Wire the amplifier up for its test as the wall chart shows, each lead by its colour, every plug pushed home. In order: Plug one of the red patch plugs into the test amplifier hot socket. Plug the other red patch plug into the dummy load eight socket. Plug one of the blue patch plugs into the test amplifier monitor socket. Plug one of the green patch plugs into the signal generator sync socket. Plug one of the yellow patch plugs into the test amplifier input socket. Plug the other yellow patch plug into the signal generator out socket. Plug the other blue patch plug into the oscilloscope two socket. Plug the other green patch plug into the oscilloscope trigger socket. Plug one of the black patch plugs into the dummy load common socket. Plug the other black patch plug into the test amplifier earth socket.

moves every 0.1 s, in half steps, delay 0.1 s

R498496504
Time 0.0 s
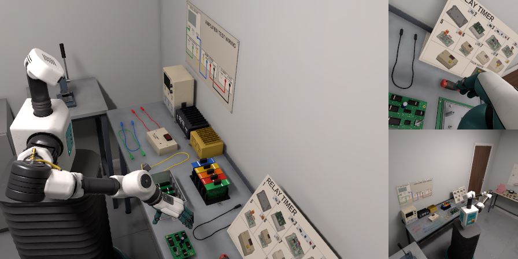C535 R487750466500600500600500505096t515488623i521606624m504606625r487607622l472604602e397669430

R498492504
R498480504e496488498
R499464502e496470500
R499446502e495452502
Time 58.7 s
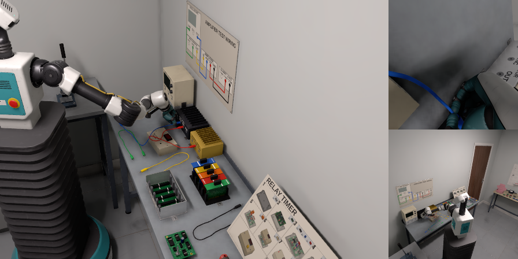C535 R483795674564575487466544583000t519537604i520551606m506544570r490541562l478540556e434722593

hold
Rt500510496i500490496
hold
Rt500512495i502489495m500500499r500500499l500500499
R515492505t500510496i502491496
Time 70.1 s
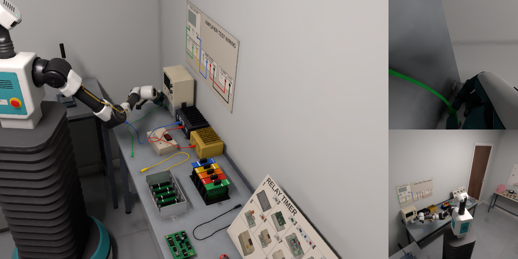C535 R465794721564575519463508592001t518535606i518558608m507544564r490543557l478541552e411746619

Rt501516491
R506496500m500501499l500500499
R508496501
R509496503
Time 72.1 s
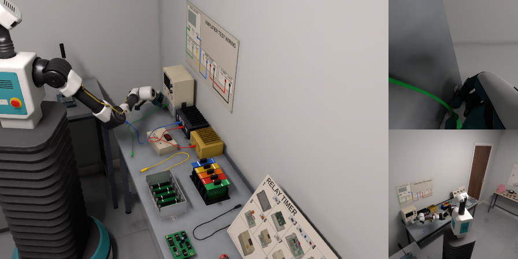C535 R463795720564575519463508592005t518532606i518561608m507544567r490541559l478540554e410747618

Rt500502500i501495500r500500502
R501496503i501495500
Rt500501500i500495500
R502496501t500498499i500499499
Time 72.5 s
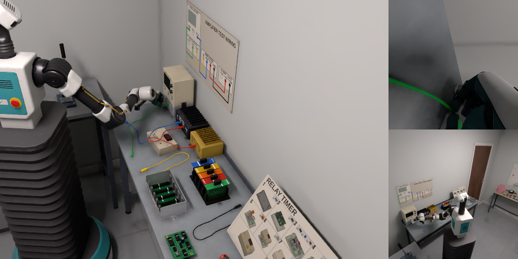C535 R464795721564575519463508592000t518536607i519555608m507543574r490540566l479539560e410747618

Rt501509495i502491494m500500499r500500498l500501499
R504496501t502518489i504483488m500500497r500500497l501500497
R508498503t503524484i504479483
R513496505m500500497r500500497l501500497
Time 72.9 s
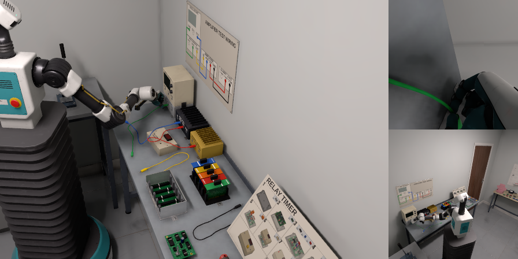C535 R464795721564575519463508592000t518537605i521552607m507543573r490540565l479539559e410747619

R518494504m500500497r500500497l501500497
R521494505i504480485m500500497
R525494507t502521487i504480486m500500497r500500497l500500498
R526494509m500500497l500500498
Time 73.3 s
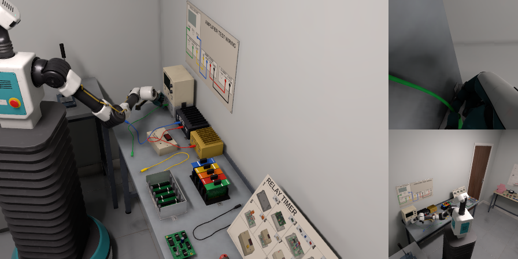C535 R465795721563575519463508592000t519539604i520552605m507544569r490540561l480539555e410746620

R521492507m500500497r500501497l500500498
hold
Ri504480487m500501497r500501498l500501499
hold
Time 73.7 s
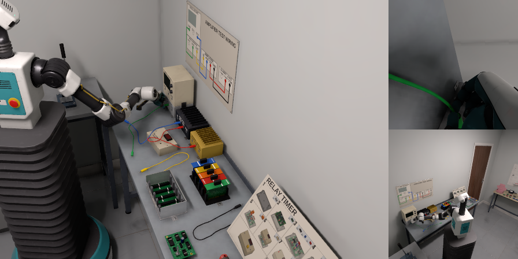C535 R466795721563575519463508592000t519538603i520552605m507544564r490541558l479539552e410746621

hold
R506492502t502519489i504483489m500500501
R494492498t500509496i501493496m500499505r499500503l500500503
R490492499t499497502i499506501m499501507r500499504l500499503
R491492497t499494502i498510502m500499508r500499508l500499506
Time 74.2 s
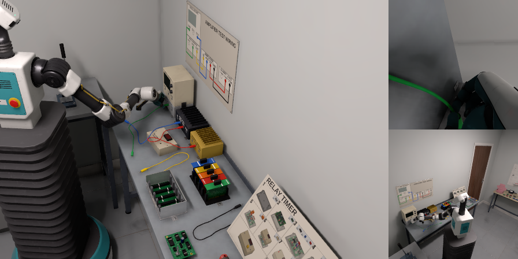C535 R465795721564575519463508592000t519538604i520552605m507544564r490541557l479540552e410746620

R490488499t499491504i497512502m500500506
R490478499t499492502i497509502m500499504
R484460497t500494500i499505500l501500502
R478444490498502499500t500498499
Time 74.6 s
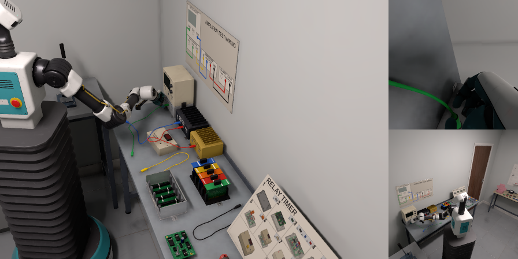C535 R464794721564575519463508592009t517530607i518564608m506544573r490540565l478539558e411746618

R477436481499510502500l500500501
R482436468499520504500
R496440452497534508500
R509444439497546509500
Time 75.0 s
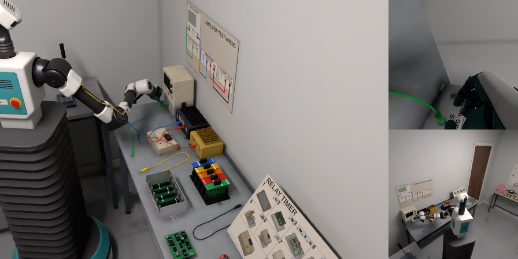C535 R461783718564575515468508594012t517528606i517566607m506543574r490540566l479539560e414745613

R518450432497554509500
R519454428497556508500
R516458429500556506500
R516460431501554504500
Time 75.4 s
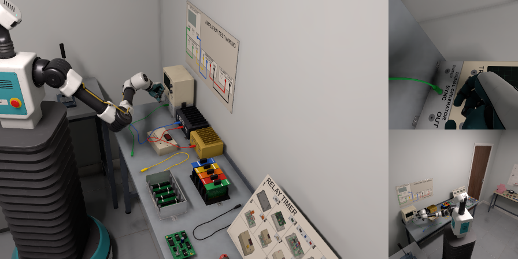C535 R463774704561579493500509600012t517528606i517566607m506543574r490540566l478539560e420741607

R515462433501554504500
R514464435501552504500
R513466439501552503500
R512468441499550502500
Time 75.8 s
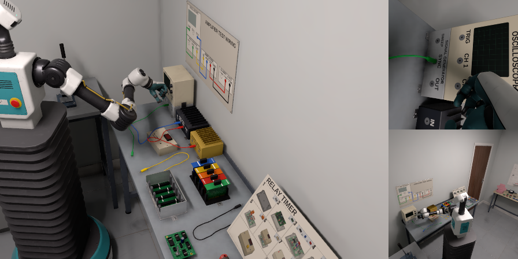C535 R466767691552581474534509594012t517528606i517566607m506543574r490540566l478539560e426734602

R512470443500550500500
R509472444500548500500
R508478454500538500500
R504482470500526500500
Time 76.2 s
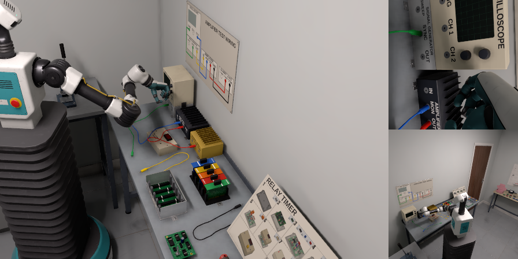C535 R468762680542582461559508580012t517528606i517566607m506543574r490540566l478539560e432727599

R501490485500514500500
R498494495
hold
hold
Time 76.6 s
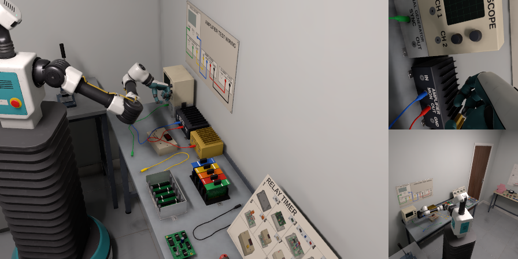C535 R469760674535582455572508569012t517528606i517566607m506543574r490540566l478539560e434723599

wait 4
R497498501
hold
hold
B501501495
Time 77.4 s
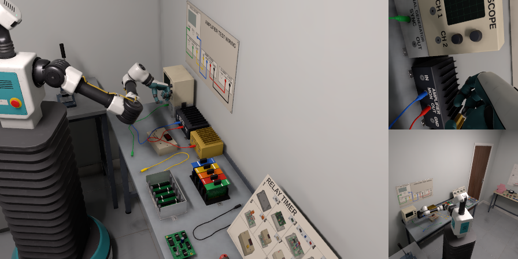C535 R469760674535582455572508569012t517528606i517566607m506543574r490540566l478539560e434724599

B504504482
B507509464
B511513449
B513515439
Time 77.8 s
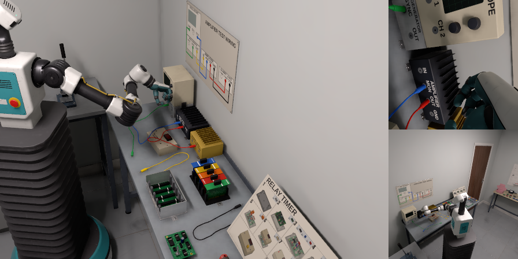C535 R471760670533582453574508567012t517528606i517566607m506543574r490540566l478539560e432724595

R495496503 B513515438
B511514442
B509511455
B506506473
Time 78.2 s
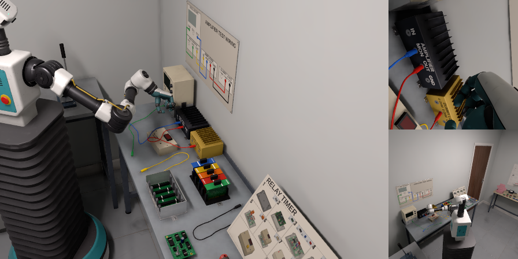C535 R474760649525582449584508554012t517528606i517566607m506543574r490540566l478539560e424723580

hold
hold
hold
hold
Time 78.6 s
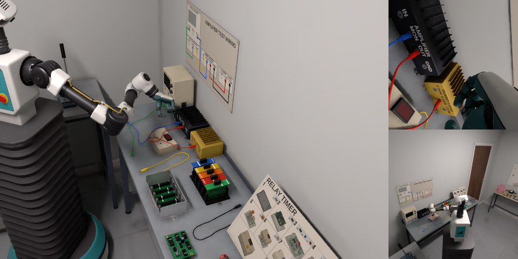C535 R475760640521582447588508548012t517528606i517566607m506543574r490540566l478539560e421723577

hold
hold
hold
hold
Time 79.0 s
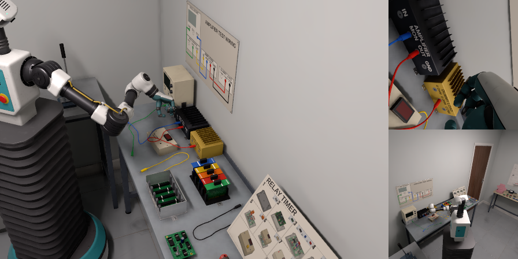C535 R475760640522582447587508548012t517528606i517566607m506543574r490540566l478539560e421723577

hold
R499502492500506500500
R497508482500514500500
R497518462500526500500
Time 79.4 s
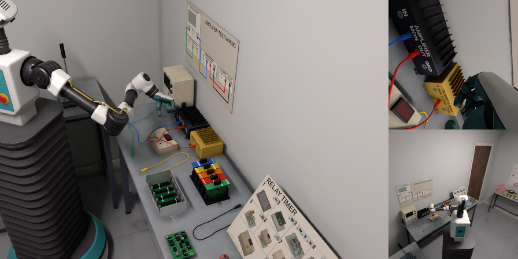C535 R475760640521582447588508547012t517528606i517566607m506543574r490540566l478539560e421723577

R498526446500536498500
R499534432500544498500
R497540426500550498500
R495538423500550498500
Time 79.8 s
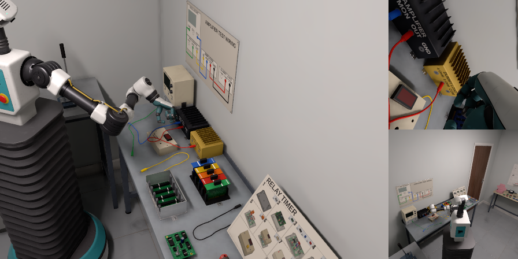C535 R475765630510582444596507527012t517528606i517566607m506543574r490540566l478539560e422720574

R493538425500550498500
R491534429498548496500
R489536429498548496500
R489534429498548496500
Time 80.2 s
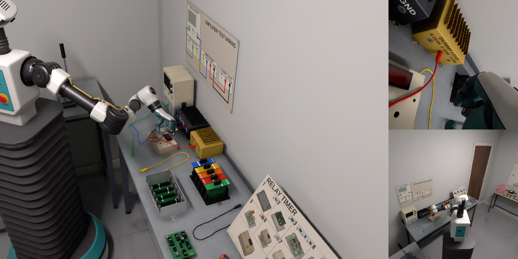C535 R474773617494582443600506498012t517528606i517566607m506543574r490540566l478539560e422717570

R489534427498548496500
R487532429498548496500
R483532427498548494500
R481532425496550494500
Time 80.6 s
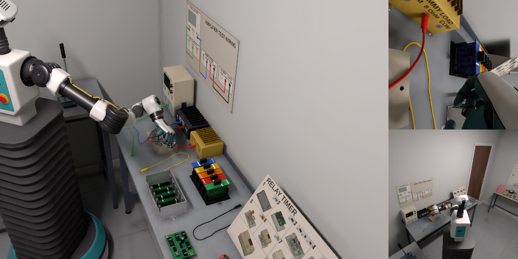C535 R471781602477582448593503463012t517528606i517566607m506543574r490540566l478539560e423713567

R477532420497552492500
R475530422497552492500
R475522428499546492500
R478512444498534494500
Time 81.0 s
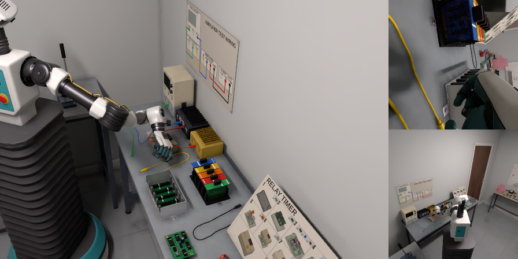C535 R467787589466583455578498437012t517528606i517566607m506543574r490540566l478539560e424708565

R484504465498522496500
R489498483498512498500
hold
hold
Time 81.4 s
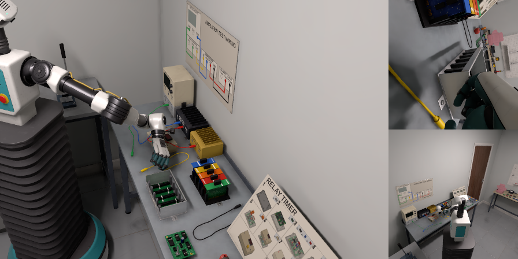C535 R463791580460584463562495422012t517528606i517566607m506543574r490540566l478539560e427701565

hold
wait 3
R496494498
hold
hold
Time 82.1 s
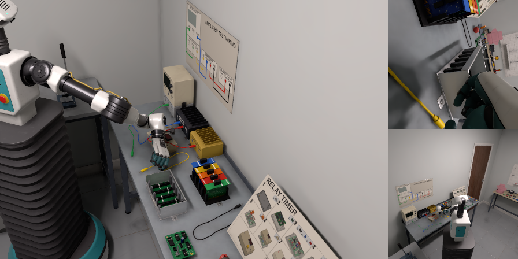C535 R463791579460584463562495422012t517528606i517566607m506543574r490540566l478539560e427700566

hold
R490504493t500501500
R483516487500498502500t500503499i500498499l501500499
R475530478498496504500t500502500i500497500l501500500
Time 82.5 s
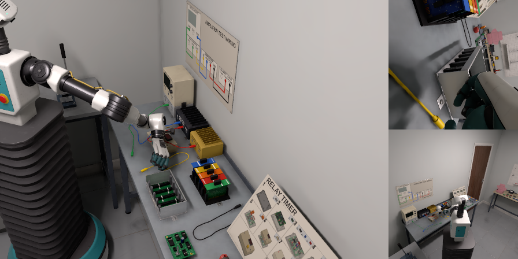C535 R463791579460584463562495422012t517528606i517566607m506543574r490540566l478539560e427700566

R474540476498496504500t500502499i500498499l500500499
R475542480t500504499i500496499m500500497r500500497l500501498
R483536489t500499500i500499500m500501500r499500500l500501500
R490522495498500500500t500502499i500497499m500500499r500500499l500500499
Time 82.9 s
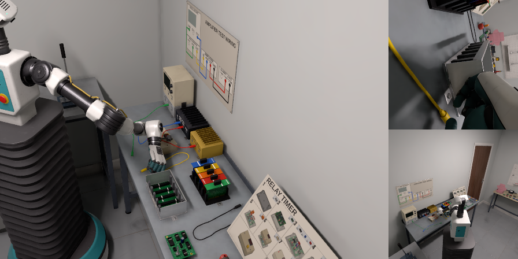C535 R459799575459582461564495423007t518531606i518563607m506543573r490540565l479539559e420712560

R496512500t500502499i500497499m500500497r500500497l500500498
R498504502t501505498i501495498r500500497
Rt501505499i501495499m500500497r500500497l501501498
Rt501505499i501496499m500500497r500500497l501501498
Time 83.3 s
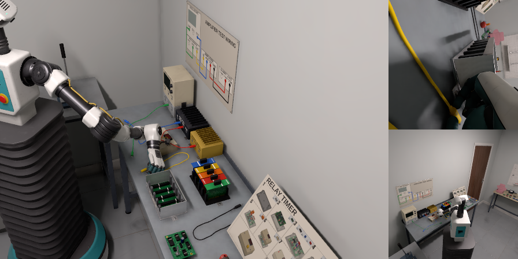C535 R458802574459582460564494423003t517534604i518560606m506543570r490540562l478540557e416720560

Ri501496499m500500497l501501498
R498496500i501495499m500500497r500500497l500500498
R500490500502500502500t501505499m500500497r500501497l500500498
R504480506506498506500m500500497l500500498
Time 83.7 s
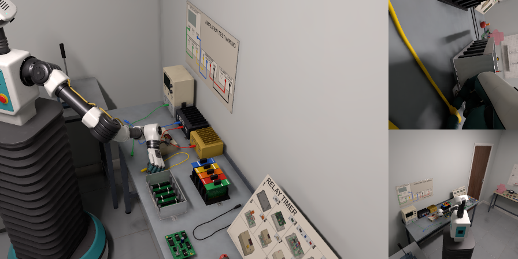C535 R458802574459582460564494423001t517535605i519559606m506543566r490540559l479541554e416720560

R511470515511494513500m500501498l500501498
R520460527520490525500t500503499i500497499r500501499
R525456538528486534500i500496499
R529456546531484538500t500504498i500495498r499501499e564370583
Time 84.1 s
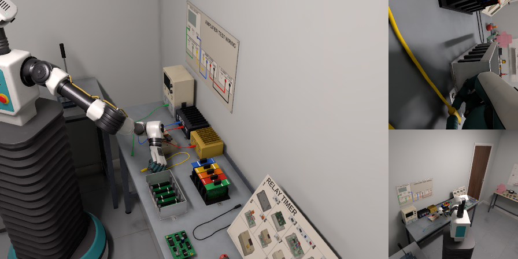C535 R459799575455581463566502425001t518535606i519559607m506544564r490541557l478541552e423707562

R529458548531484538500t501505497i501495497m500501499r499501499e541414571
R529460544530486536500t501506497i501494497e512478527
R525462538528488532500r500501499e491532487
R518464533528486532500t500504498i500497498l500500499e484558475
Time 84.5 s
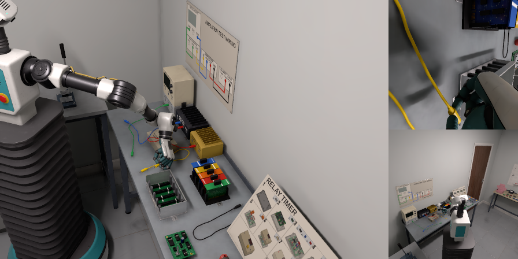C535 R466791585437573474568536437002t518535606i518558607m506545563r490542556l478541551e432688574

R512456535534482534500t500502499i500498499m500499501r500500501l501500500e493534491
R508446537538480535500m500499502l501500501
R505440540540480533500r500500502
R499440538540480531500t500503499i500497499m500500502l500499501
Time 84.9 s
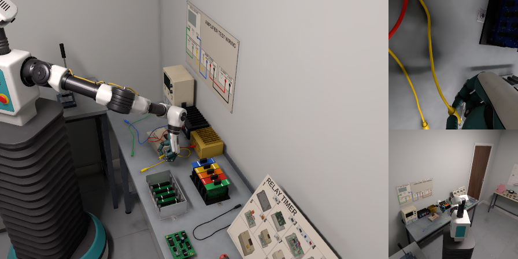C535 R469783593424562482563563455001t518535606i518559607m506544563r490542557l479541551e431693573

R495438538542478529500
R494434536542476529500
R491434537544474527500
R485440537544472527500m500500501r500499501l501500501
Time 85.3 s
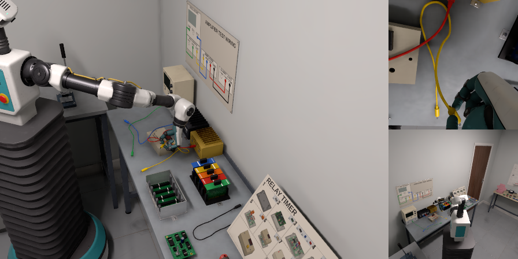C535 R469774599416552485554581479001t517535606i518559608m506544565r490542558l478541552e432690576

R482442535543472523500
R480450531537474519500i501497498
R487466517523484510500
R489484507
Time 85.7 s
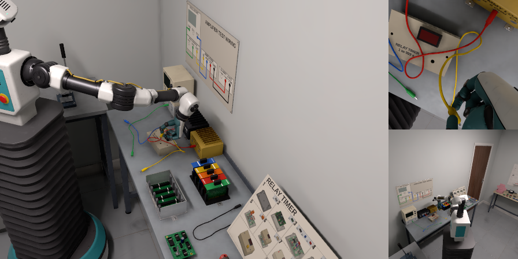C535 R468762607411542482539591516001t517535606i518559608m506544566r490542559l479540553e432692577

hold
hold
hold
hold
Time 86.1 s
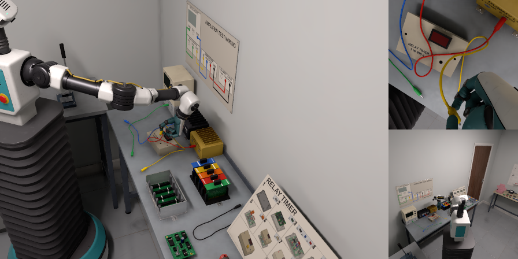C535 R467760608411541482537590522001t517535606i519558607m506544566r490542559l479540553e432692577

hold
hold
R489476513516488505500
R486456529532474508500
